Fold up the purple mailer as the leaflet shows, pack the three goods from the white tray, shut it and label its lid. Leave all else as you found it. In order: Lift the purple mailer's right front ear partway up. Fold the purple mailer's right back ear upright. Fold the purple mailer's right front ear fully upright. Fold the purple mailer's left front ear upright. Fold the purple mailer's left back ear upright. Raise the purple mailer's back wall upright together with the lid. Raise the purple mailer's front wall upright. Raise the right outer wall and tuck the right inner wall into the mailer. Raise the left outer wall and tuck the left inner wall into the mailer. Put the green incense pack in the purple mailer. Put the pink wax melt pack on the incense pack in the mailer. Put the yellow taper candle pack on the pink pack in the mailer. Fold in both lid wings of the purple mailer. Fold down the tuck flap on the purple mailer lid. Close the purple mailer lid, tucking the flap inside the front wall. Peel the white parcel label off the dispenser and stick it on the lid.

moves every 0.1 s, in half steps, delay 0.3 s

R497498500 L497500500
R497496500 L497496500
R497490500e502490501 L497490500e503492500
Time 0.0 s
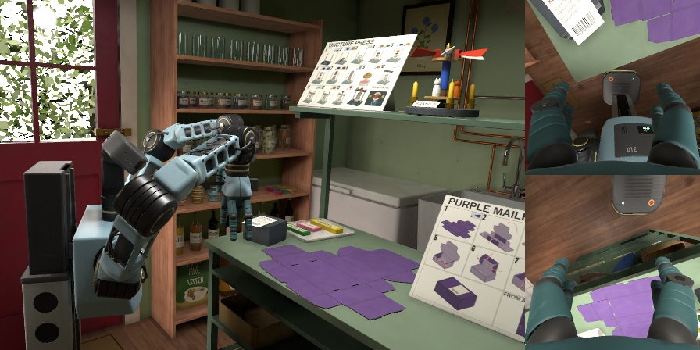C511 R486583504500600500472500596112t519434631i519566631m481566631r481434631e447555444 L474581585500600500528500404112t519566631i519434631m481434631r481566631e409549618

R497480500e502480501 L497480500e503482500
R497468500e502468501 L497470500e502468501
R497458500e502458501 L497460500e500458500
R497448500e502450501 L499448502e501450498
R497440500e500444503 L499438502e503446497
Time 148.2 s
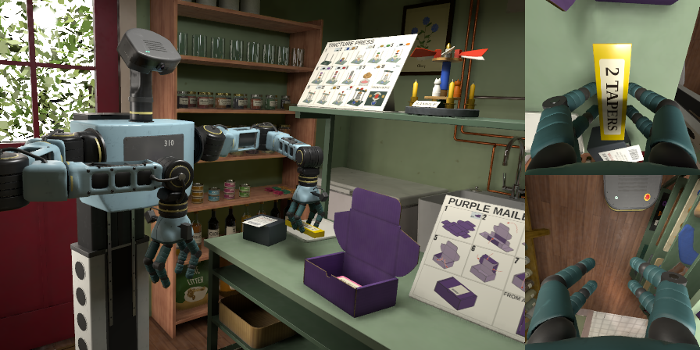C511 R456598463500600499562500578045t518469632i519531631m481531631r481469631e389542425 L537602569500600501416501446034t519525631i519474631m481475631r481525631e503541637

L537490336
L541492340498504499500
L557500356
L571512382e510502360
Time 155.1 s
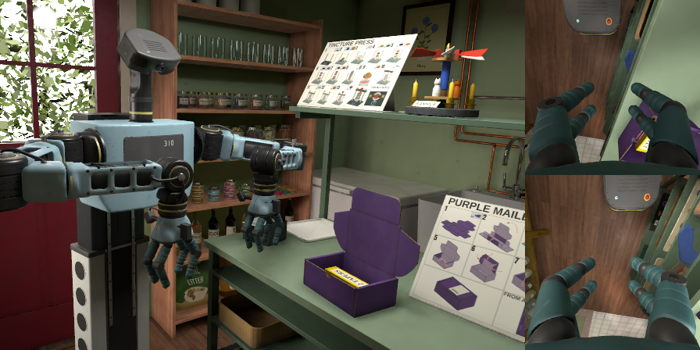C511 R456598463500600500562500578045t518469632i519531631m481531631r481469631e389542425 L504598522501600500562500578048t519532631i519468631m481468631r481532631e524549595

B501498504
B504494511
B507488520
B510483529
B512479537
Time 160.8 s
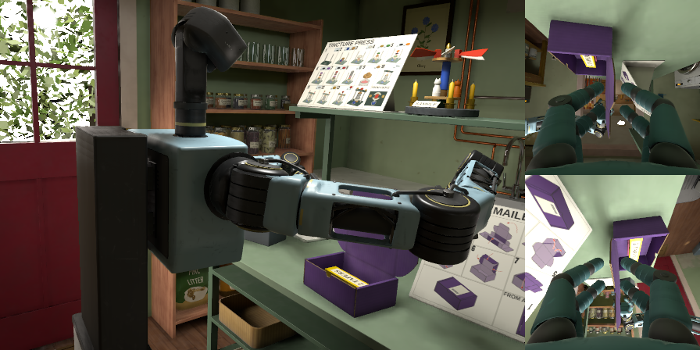C511 R598580490476582552409499459022t518481631i519519631m481519631r481481631e567545399 L552586563552552432579502562022t519519631i519481631m481481631r481519631e451561577

R493514508 L507508485e507498498
R487526518 L516518472501500498500
R483538525 L524526463
R484540528 L524528463
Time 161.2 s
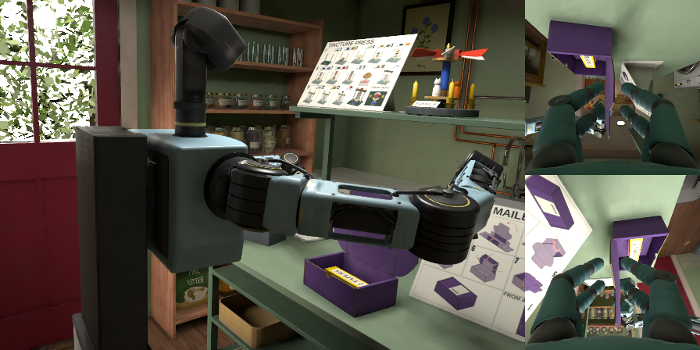C511 R598580490476582552409499459022t518481631i519519631m481519631r481481631e567545399 L553587564552552432578502562022t519519631i519481631m481481631r481519631e451561577

R486534525 L522524469
R487526518 L515518473
R491514511 L509510484
hold
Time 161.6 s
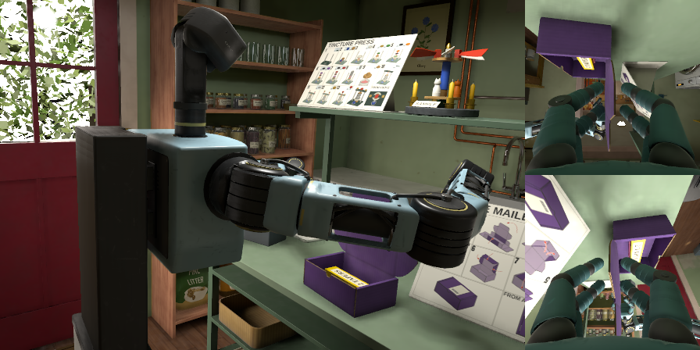C511 R595586495476582552409499459022t518481631i519519631m481519631r481481631e567547401 L557591558553552432579501562022t519519631i519481631m481481631r481519631e453562576

hold
hold
Rt500506499i500496500m500496500r500505500 Lt500495500i500505500m500505500r500495500
hold
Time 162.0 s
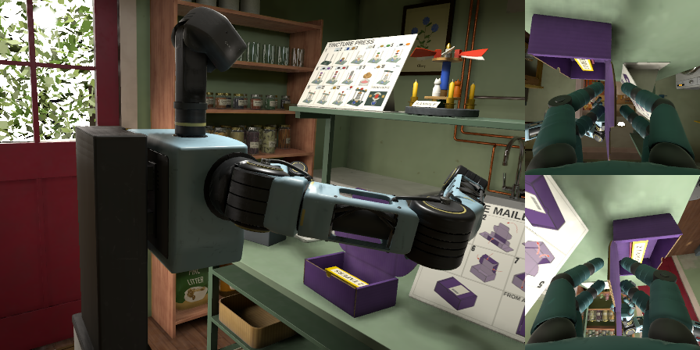C511 R594589497476582552409499459022t518481631i519519631m481519631r481481631e567549403 L559593555553552433579501562022t519519631i519481631m481481631r481519631e455564575

Rt500506500i500495500m500496500 L497500497t500495500i500505500m500505500
Rt500505500i500495500m500496500r500505500 Lt500495500i500505500m500505500r500495500
Rt500504500i500496500m500496500r500505500 Lt500495500i500505500m500505500r500495500
Rt500505500i500496500m500496500r500505500 Lt500495500i500505500m500505500
Rt500505500i500495500m500496500r500505500 L498498499t500495500i500505500m500505500r500495500
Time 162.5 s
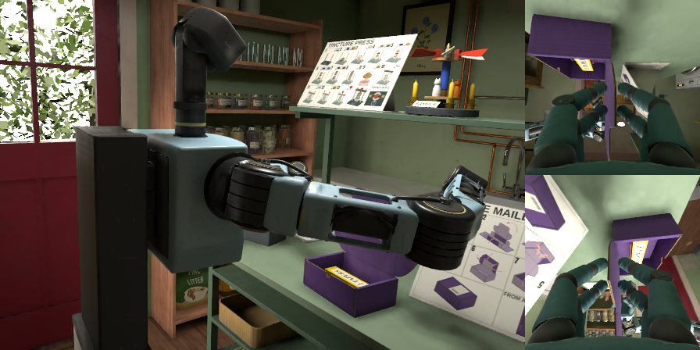C511 R594589497476582552409499459012t518487631i519515631m481515631r481485631e567549403 L559593555553552433579501562012t519514631i519485631m481485631r481514631e455564575

Rt500505500m500496500r500505500 Lt500495500i500505500m500505500r500495500
Rt500499500i500495500m500501500r500505500 Lt500500499i500505500m500501500r500495500
Ri500495500m500501500r500504500 Lt500498499i500501500m500502499r500499500
Rt500508497i500491496m500490496r500509496 Lt500491496i500511495m500513494r500490495
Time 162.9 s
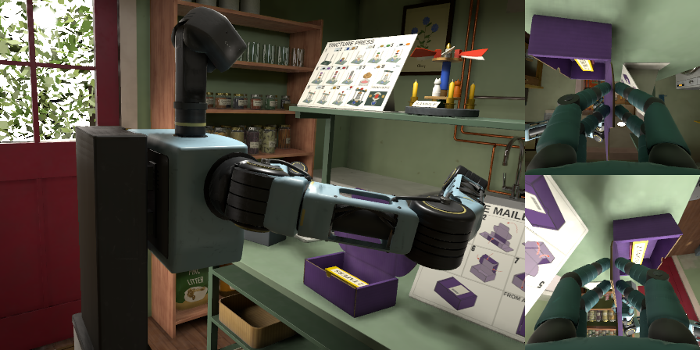C511 R594589497476582552409499459002t518492631i519510631m481512631r481491631e567549403 L559593555553552433578501562002t519509631i519491631m481490632r481509631e454564575

Rt500516493i500482490m500479490r500518490 Lt500484492i500520488m500523487r500481488
Rt501521489i500475484m500472484r500525483 Lt500480489i500527482m500529482r500474483
Ri500475484 Li500526483r500475484
Lr500476485
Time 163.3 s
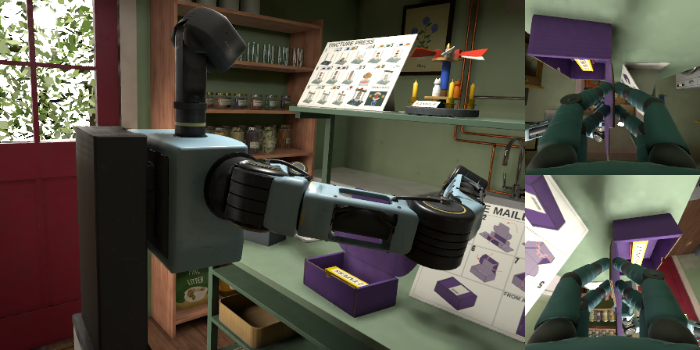C511 R594589497476582552409499459000t518492631i519507631m481510631r481495631e567549403 L559593555553552433579501562000t519508631i519493631m481491631r481506631e455564575

Rt500518490r500523485 Lt500482491m500527484
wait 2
R491500495501516498500 L490500494501486498500
R482500490501532498500 L481500489501470498500
R469500487503550497500e487490436 L472502478503450497500
R461500487503562497500 L468502470503436497500e401474520
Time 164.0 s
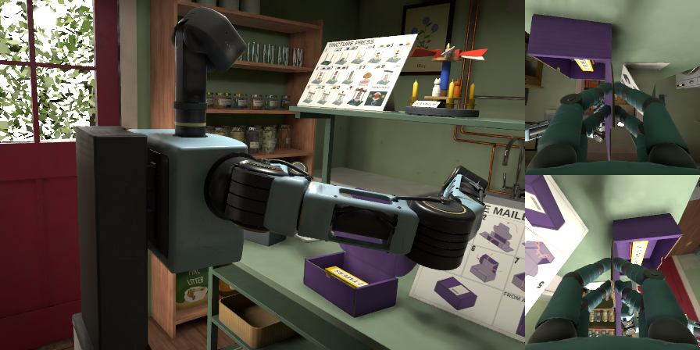C511 R594589497476582552409499459000t518494630i519507631m481509630r481496630e567549403 L559593555553552432579501562000t519507631i519494630m481493631r481506630e455564575

R461502490503566497500 L471504467501432496500
R464502495504566498500 L475504468498434496500
R467502501504562501500 L481504467498440496500
R469502505504564501500 L485506463498440496500
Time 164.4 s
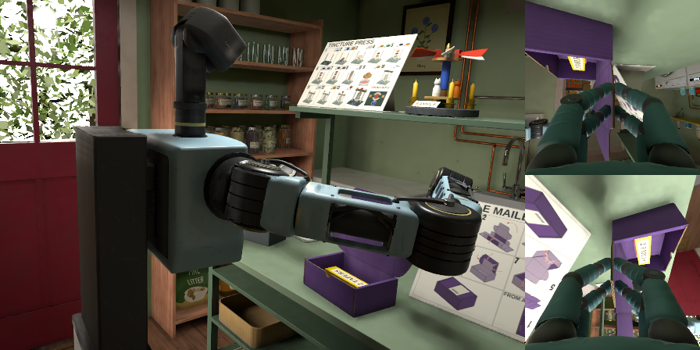C511 R591589495491582556402501482000t518494631i519507630m481509630r481496630e566548394 L556593553568552448562498579000t519507631i519494630m481493631r481506630e442562577

R468502509503566500500 L490504460498436496500e496556483
R468502512503570500500 L493504459497430495500e516586472
R466502518506580500500 L501504459498418493500
R466502524506592500500i500475484m500476486 L508502457497406492500
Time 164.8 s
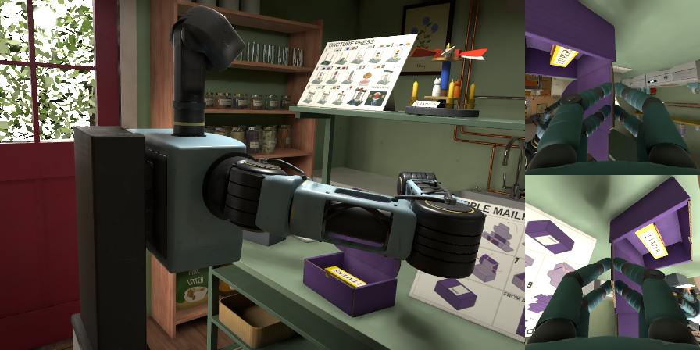C511 R586590494513581557402502520000t518494631i519507630m481509630r481496630e564546388 L553594548583551477529497596000t518507631i519494630m481493631r481506630e433558579

R465502531506600500500 L512502455498396490500
R468500533507602498500 L520502456496394489500
R471504528511584494500e510512617 L513504458499410486500
R470510513516558485500 L499510465504438477500
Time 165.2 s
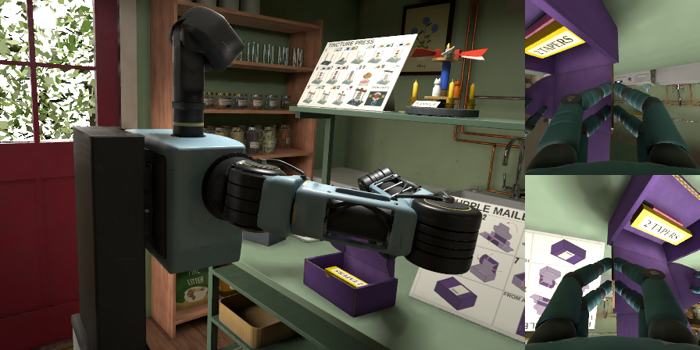C511 R581590496538579548421501561000t518494630i519507631m481508630r481495630e566547394 L552594542586548514486497599000t519506631i519494630m481494630r481506630e439574573

R467516498519530475500 L485518471513468469500
R466522487522510466500 L476524479520488465500
R468528482521498460500 L472528484524502463500
R470532479521490457500 L474530488527510460500e458504514
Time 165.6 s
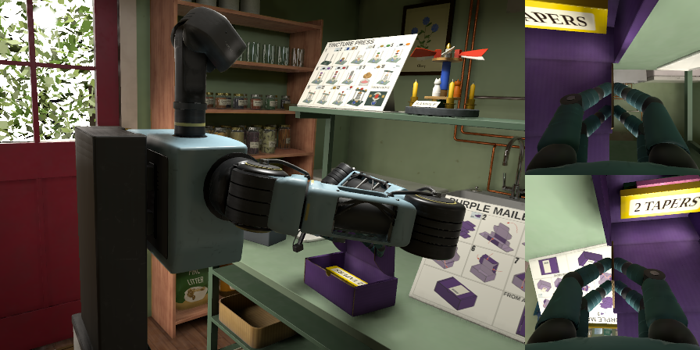C511 R577591500559576528460498592000t518494630i519507630m481508630r481495630e568549412 L554595537571542556438501578000t519506631i519494630m481493631r481506630e459589556

R474534478517486459500 L475532492529516464500
R479532479514484462500 L478530494528516468500
R485526484509488471500 L483524496523514477500
R489516491504492483500
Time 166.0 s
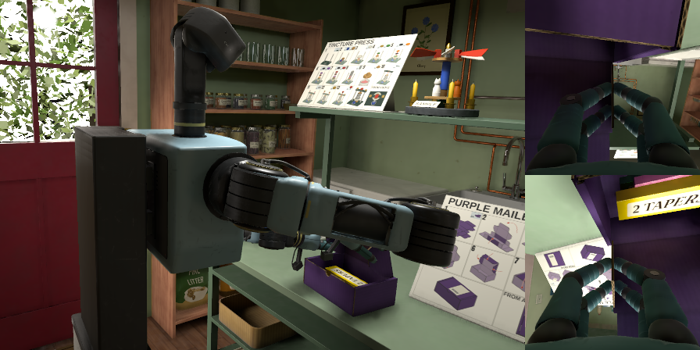C511 R572594498575557534462494592000t518494630i519507630m481508630r481495630e567554412 L550599535576519562436505577000t519506631i519493630m481493631r481506630e455592555

hold
hold
hold
Rt500517491m500478487r500523485
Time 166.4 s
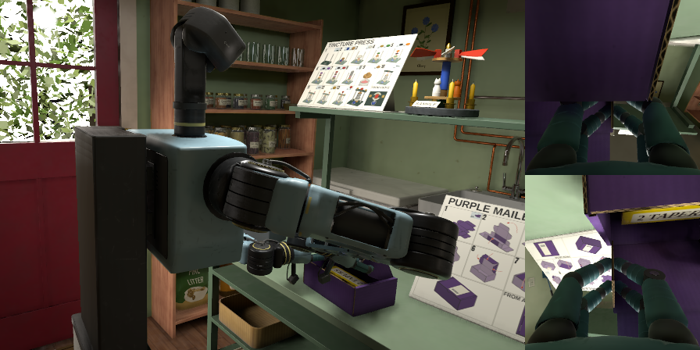C511 R570598496580540544454496589000t518494630i519507630m481508630r481495630e566558410 L548603534582499557443504582000t519506631i519493630m481494631r481507630e450592557

Rt500508496i500487494m500489495r500512494
Rt500499500i500501500m500501500r500499500
Rt500498500i500502500m500502500r500498500
Rt500496500i500504500m500504500r500496500
Rt500488500i500512500m500512500r500488500
Rt500475499i500524500m500524500r500473499
Rt500466498i500530500m500530500r500467499
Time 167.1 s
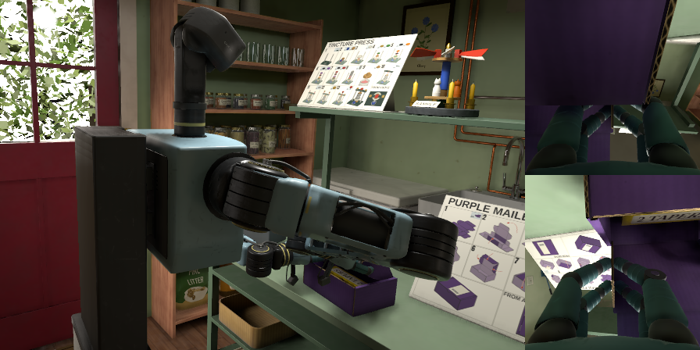C511 R570598495581539544453496588000t518493631i519508631m481509630r481493630e566558410 L547603534582498557443504582000t519506631i519493631m481494631r481507630e450592557

Rt500472498i500523500m500522500r500475500
Rt500487500m500513500r500487500
Rt500499501
hold
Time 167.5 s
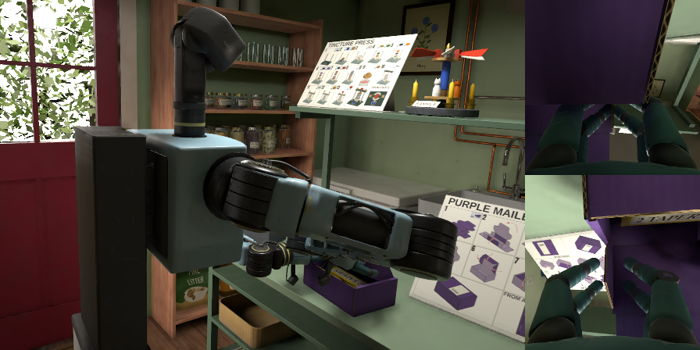C511 R570599495581539544453496588041t518470631i519527631m481528631r481472631e566558410 L547603534582498557443504582000t519506631i519493630m481493631r481506630e450592557

hold
Ri500501500
hold
R487486491490500518500 Li500527482m500525484r500475484
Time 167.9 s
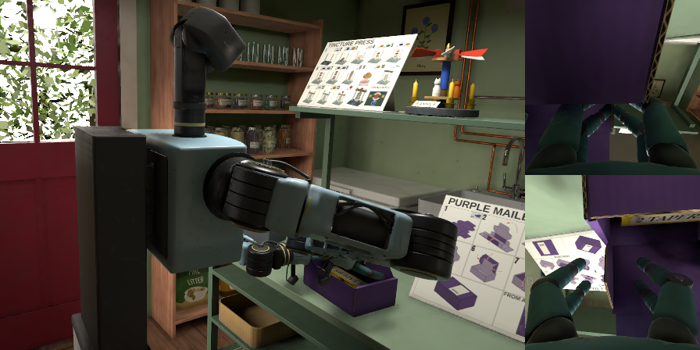C511 R570599495581540544453496588067t518457631i519540631m481540631r481460631e566558410 L547603534582498557443504582000t519506631i519493630m481493631r481506630e450592557

R467464477475502544500e509456487
R456444465457494561500e510438474
R457436458448482566500e506430463
R477438459444460555500
R502442464446438541500
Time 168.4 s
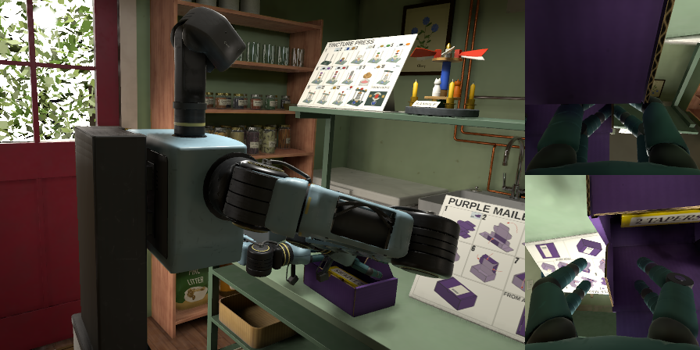C511 R569598495579545543454496589066t518458631i519541631m481541631r481460631e567556409 L548603534582498557443504582000t519506631i519493630m481493631r481506630e450592557

R525448469452422527500
R539452473457414519500
R545454478461412514500
R548456484461412511500
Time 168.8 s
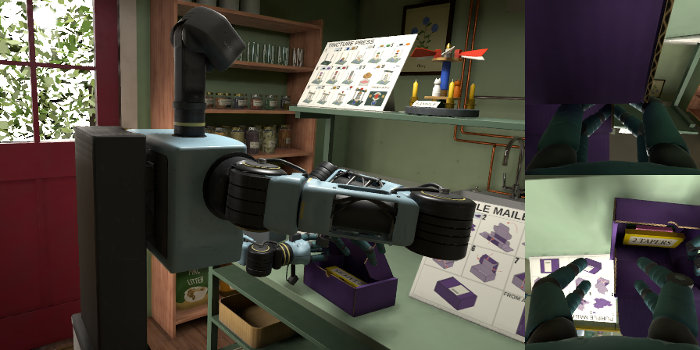C511 R563588487549581532438507579066t518459631i519541631m481541631r481460631e567545400 L547603534582498557443504582000t519506631i519494630m481493631r481506630e450592557

R551456496461410511500
R553456509461410511500
R557456526462410510500
R558456540462410510500
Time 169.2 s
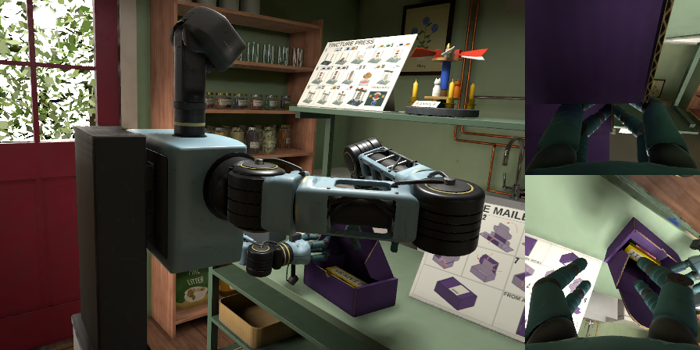C511 R569581484527592529410513542066t518459631i519541631m481541631r481460631e566539393 L548603534582498557443503582000t519506631i519494630m481493631r481506630e450592557

R543458564465416510500
R519462585469428508500e493462648
R483470602479448503500e482464646
R452478610e474474631
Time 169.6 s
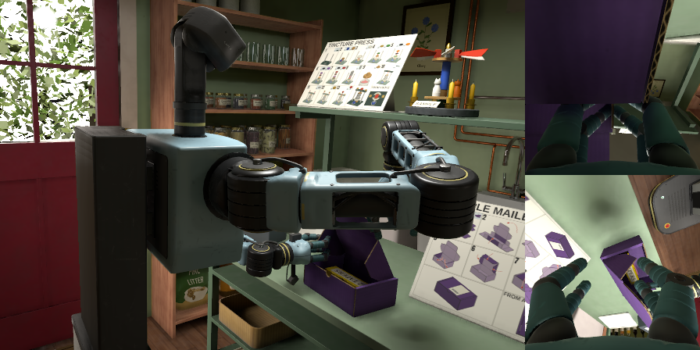C511 R580573486506599514402508482066t518459631i519541631m481541631r481460631e568536404 L548603534582498557443503582000t519506631i519494630m481493631r481506630e450592557

R431486610e468482616
R423490610500498497500e459484611
R426500582
R437514538500500500500
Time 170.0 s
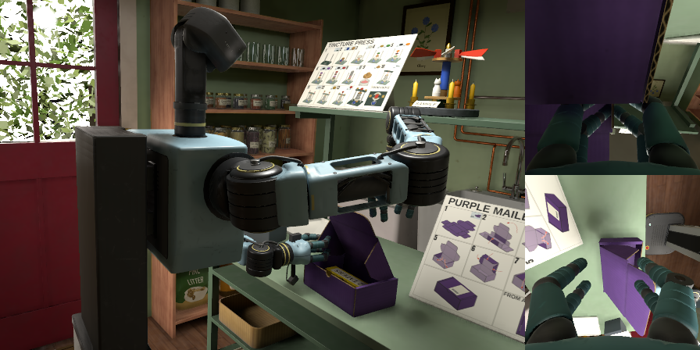C511 R580568501498600500414499449066t518459631i519541631m481541631r481460631e566530428 L547603534582498557443504582000t519506631i519494630m481493631r481506630e450592557

R450528499497500503500
R462538480496500507500
R469546478495500509500
R473552482494500510500
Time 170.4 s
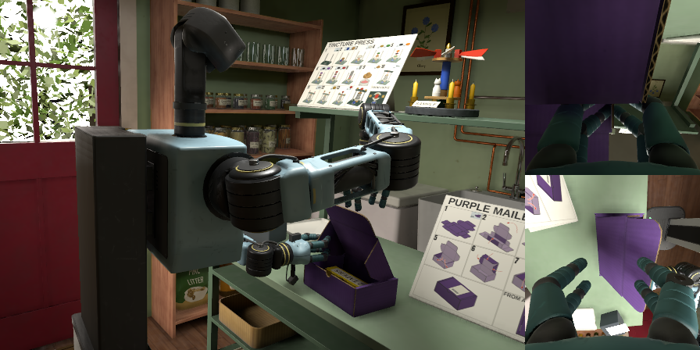C511 R568567517499600499414499448066t518459631i519541631m481541631r481460631e561529442 L547603534582498557443504582000t519506631i519494630m481493631r481506630e450592557

R479558487494500510500
R487562491494500510500
R495560496494500510500i500502500m500501500
R502556501495500509500
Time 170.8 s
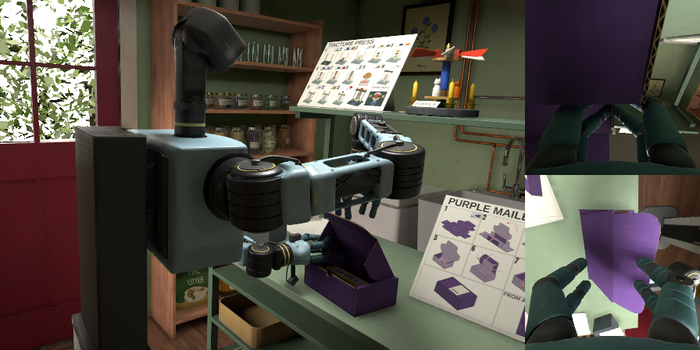C511 R562574514494600497415494448065t518459631i519540631m481540631r481460631e562533440 L547603534582498557443503582000t519506631i519493630m481493631r481506630e450592557

R506548502495500509500
R509542505496500507500m500501501
R507530504
hold
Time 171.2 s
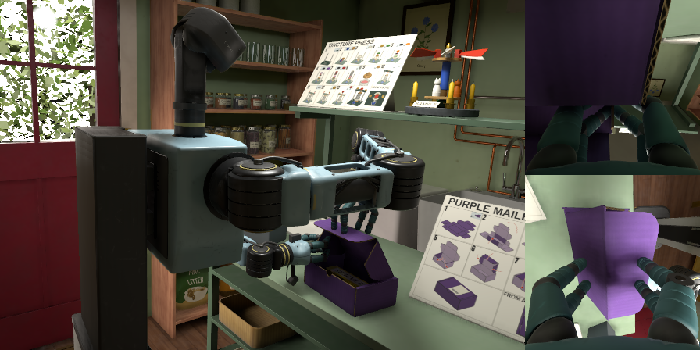C511 R561584513488599492415486449066t518459631i519541631m481541631r481460631e562538441 L547603534582498557443503582000t519506631i519494630m481493631r481506630e450592557

hold
Rm500499500
Ri500499500
Rm500498500
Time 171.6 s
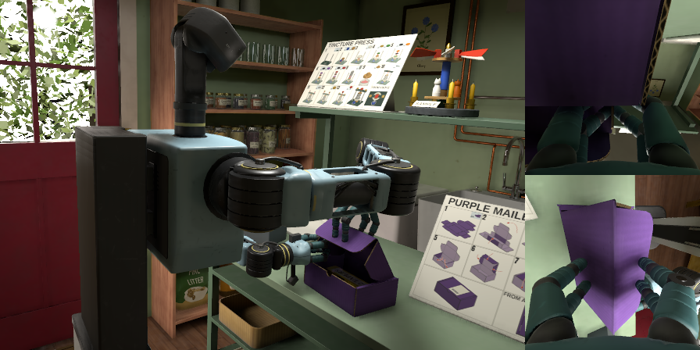C511 R562589514484598490416481449067t518459631i519542631m481542631r481460631e561541443 L547603534582498557443503582000t519506631i519494630m481493631r481506630e450592557

Rt500505500m500501500r500505500 Lt500488494i500520488m500518490r500482490
R495502496505500491500m500501500 Lt500496499i500506498m500506498r500495498
R493502496509500487500t500505500r500505500 Lt500501500i500499500m500499500r500501500
R493500496t500501500i500498500m500499500r500501500 Lt500503500i500497500m500497500r500503500
Rt500505500i500490500m500490500r500508500 L490498494t500506500i500495500m500495500r500505500
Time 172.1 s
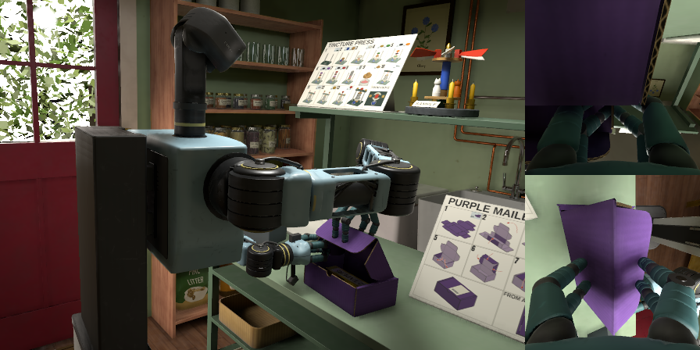C511 R562589514484598491416481449066t518459631i519542631m481542631r481460631e562541443 L547603534582498557443503582000t519506631i519493630m481493631r481506630e450592557

Ri500490500 L456496483t500509500i500490500m500491500r500510500
R500502497503500497500t500506500i500489500m500489500r500509500 L419496477t500509499i500492500m500493500r500511500
R500502497502500494500m500492499r500508499e501494496 L392492496t500507499i500495500r500507500
R500504497505500491500m500494499e504494490 L384488526t500502500r500502501
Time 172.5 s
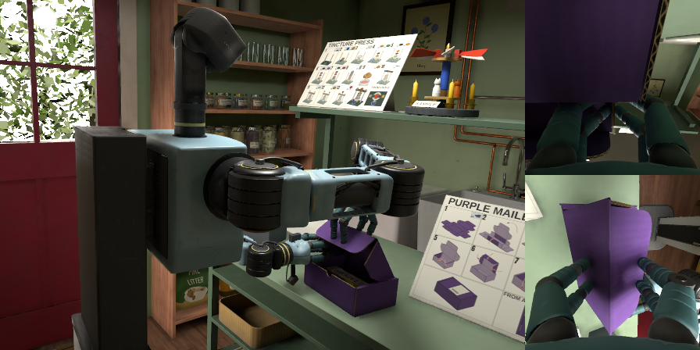C511 R561589514489599494415488448060t518464631i519540631m481542631r481464631e563541441 L547603534582498557443504582003t519510631i519491631m481490631r481510630e450592557

R497508497506502487500 L389488557t500499500
R494510495507500485500t500503499i500494499m500497500 L402490573
R494508495508500488500 L423494571r500499500
L444496558t500499500
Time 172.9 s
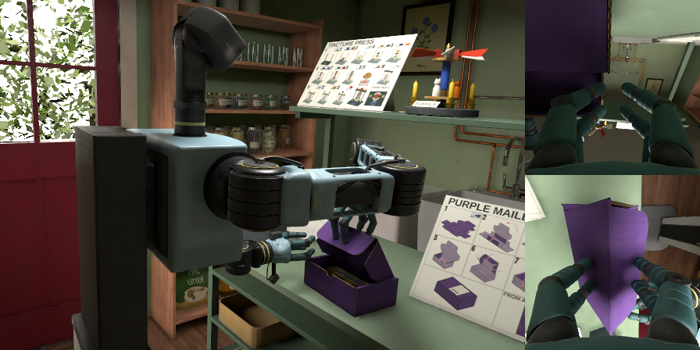C511 R561589514492600496415491448053t518467631i519536631m481536631r481467631e563540440 L532601533583499556444504583020t519519631i519483631m481483631r481519631e439590560

R500502497 L468498536
R500500497500500500500t500501500i500497500m500498500r500504500
Rt500499500i500498500m500501500r500502500
Rt500498500i500499500m500502500r500501500 L498500499
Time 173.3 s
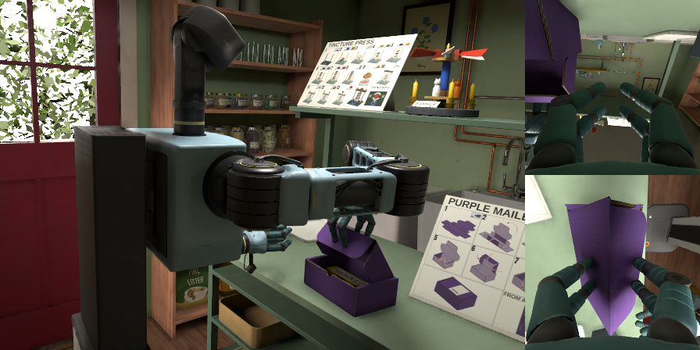C511 R561591513499600500414499448051t518468630i519535631m481535631r481468631e564540437 L518600545583498556444504583018t519517631i519483631m481483631r481518631e424579568

Ri500501500r500499500
hold
Rt500502500i500496500m500497500r500504500
Rt500500501i500496500m500496500r500499500
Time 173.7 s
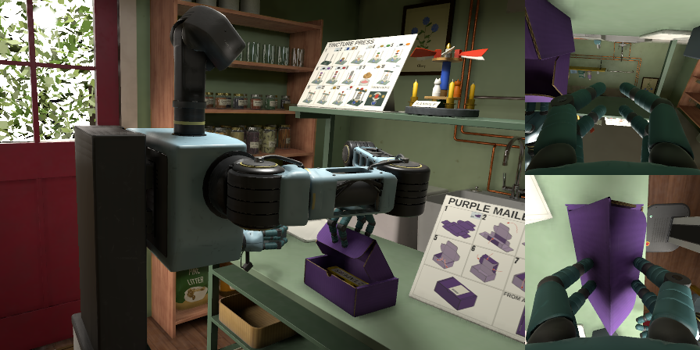C511 R561591513499600500414499448052t518467630i519536631m481536631r481468631e564540437 L516600547582498557443504582017t519517631i519483631m481483631r481517631e422577569

L501500498
Ri500496500m500496500 Le509500505
Ri500495500m500496500
Rm500495501
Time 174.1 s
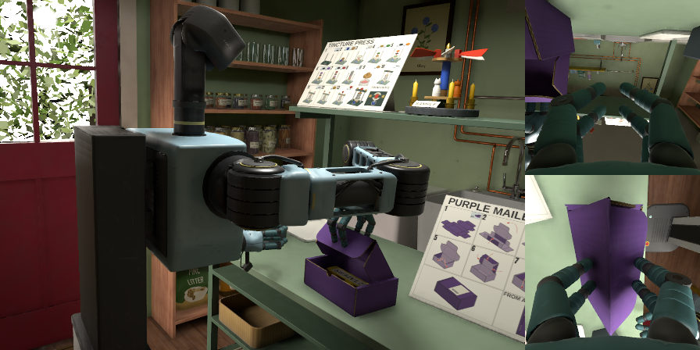C511 R561591513499600499414499448053t518467631i519536631m481536631r481467631e564540437 L516600547582498557443504582017t519517631i519483631m481483631r481517631e422577569

Rr500500501
Rt501500500
Ri500496501m500496500
Rm500496499
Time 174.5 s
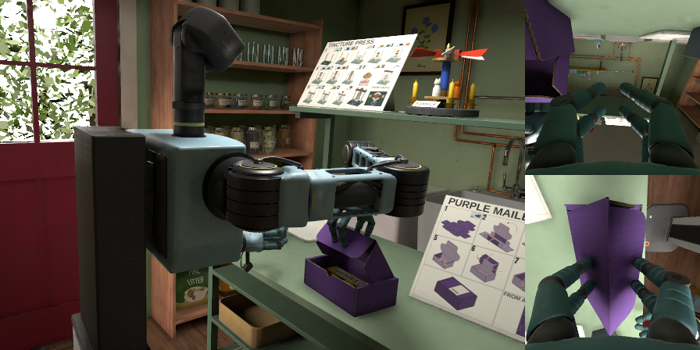C511 R560591513499600499414499448053t518466631i519535631m481535631r481466631e564540437 L516600547582498557443504582017t519517631i519483631m481483631r481517631e423577570

R500504497504500495500t500507499i500490499m500489498r500510499
R497508497508500488500i500491498m500490498r500510498
R494514495513500479500
R491518492516500472500m500494499e509494471
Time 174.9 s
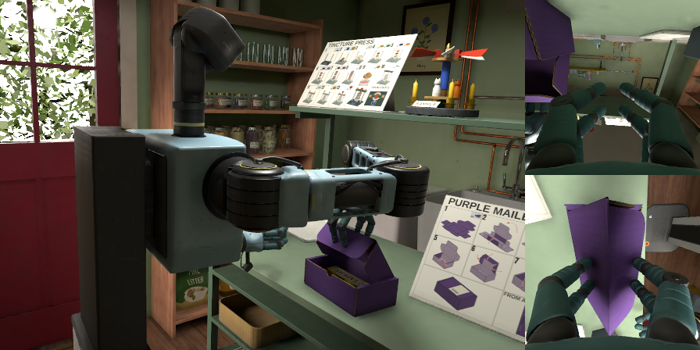C511 R560590513499600499415499448052t519466631i519534632m481534632r481465632e564540437 L516600547582498557443504582017t519517631i519483631m481483631r481517631e423577570

R488522489520500467500
R484526488522500463500
R482528487522500466500 L500498497
R482528487519500469500
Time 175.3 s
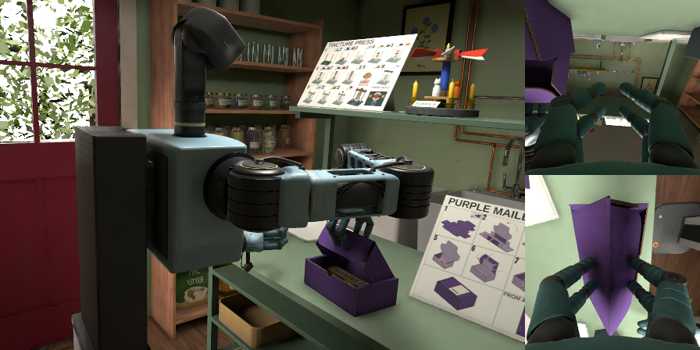C511 R560592513509599505415510448044t519470631i519530631m481529631r481469631e565540434 L516601547582498557443504582017t519517631i519483631m481483631r481517631e423577570

R485522490514500478500
hold
hold
R500502497
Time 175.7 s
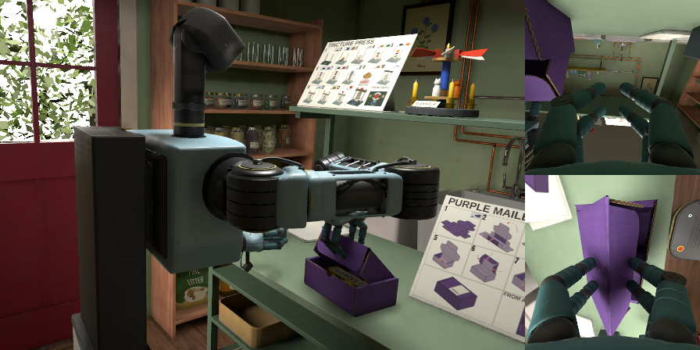C511 R558596512527595516419531451041t519471630i519528630m481528631r481471630e566540430 L516600547582498557443504582017t519517631i519483631m481483631r481517631e423577570

hold
hold
R495512493508502488500
R491524492514502478500
R485534490519502469500
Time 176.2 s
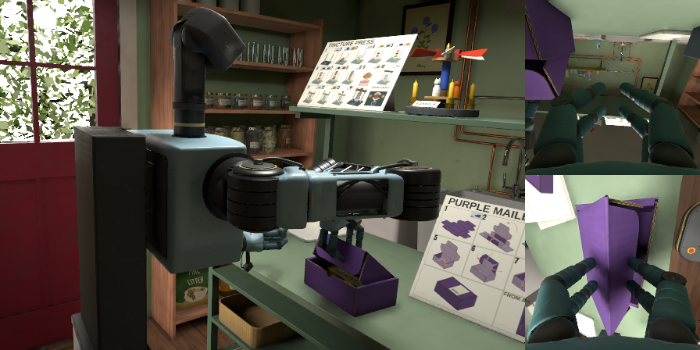C511 R557598511534592520421539452041t519471631i519528630m481528630r481471630e567540429 L516600547582498557443504582017t519517631i519483631m481483631r481517631e423577570

R487536491520502467500
R491526492515500476500
hold
Rr501503500
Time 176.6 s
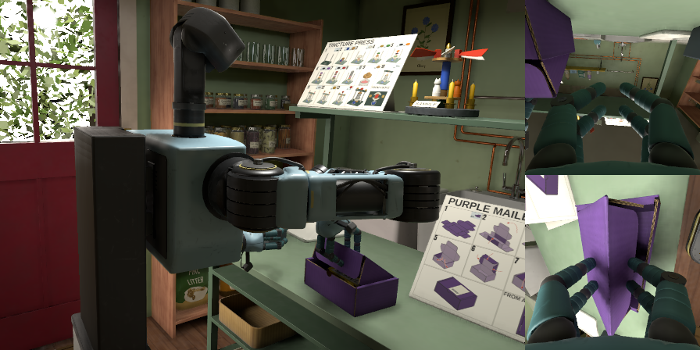C511 R556601511543587525425550456040t519471630i519528630m481528630r481471630e567542429 L516600547582498557443504582017t519517631i519483631m481483631r481517631e423577570

hold
Ri501498500
Ri501498500
R498500499497500503500t500501500i500499500m500499500r500502500
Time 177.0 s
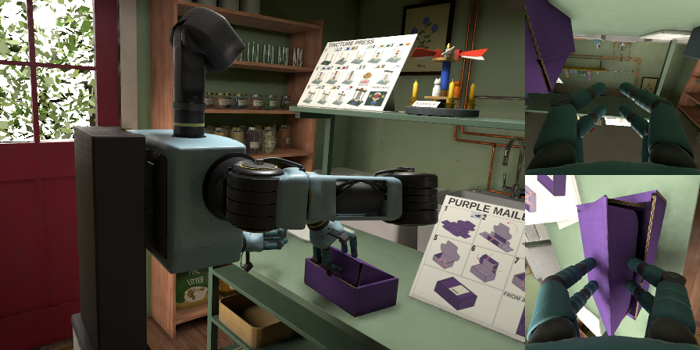C511 R555604510551580531431560459040t519471630i519528630m481528630r481471630e566543430 L516600547582498557443504582017t519517631i519483631m481483631r481517631e423577570

R495498496496500507500t500501500i500500499m500501500r500500499
R492498493493500515500t500498500i500502500m500502500r500498500
R492496493490502518500t500496500i500504500m500504500r500496500
R492496493489502519500t500490500i500511500m500511500r500490500
R492496493489500519500t500487500i500515501m500515500r500487500
R492500493490500518500m500514500
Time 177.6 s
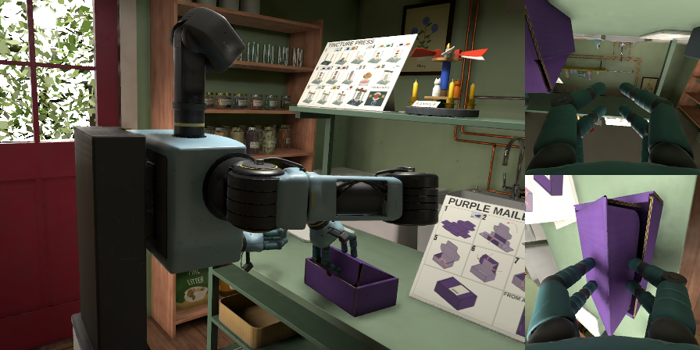C511 R554604510549582529429557458043t519469631i519529630m481529631r481469630e566543429 L516600547582498557443504582017t519517631i519483631m481483631r481517631e423577570

R492502493493500515500t500496500i500506500m500506500r500495500
R490510494494500510500i500501500
R488518492496500507500t500502500r500501500
R488528492498500506500
